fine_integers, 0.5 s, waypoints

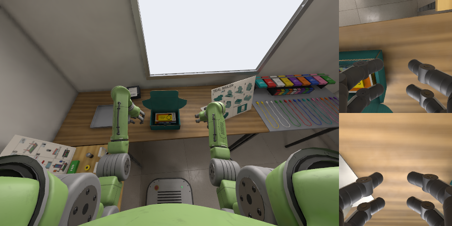R 547 -253 111, 35 3 -94, -8 100 0, 30, tips 19 -23 146, 18 23 147, -18 22 146, -18 -23 146. L 496 198 199, 7 -7 -100, 10 99 -7, 30, tips 18 23 147, 18 -23 147, -18 -23 146, -18 23 146. Base. Camera 101 -3 833, 58 -1 -82, -2 -100 0
54665,-25286,11098,-1102,27858,200,2959,1865,-2279,14635,1842,2279,14650,-1842,2248,14617,-1842,-2255,14609,49633,19762,19933,1492,30656,-1090,3043,1848,2312,14660,1842,-2331,14715,-1842,-2309,14639,-1842,2277,14632,0,0,0

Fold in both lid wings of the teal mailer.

59037,-23381,13716,-8255,27725,207,2971,1864,-2289,14618,1842,2304,14612,-1842,2283,14626,-1842,-2290,14618,55637,21134,19512,8972,29663,-855,3016,1848,2300,14726,1842,-2321,14721,-1842,-2362,14625,-1842,2309,14619,-25,-19,1
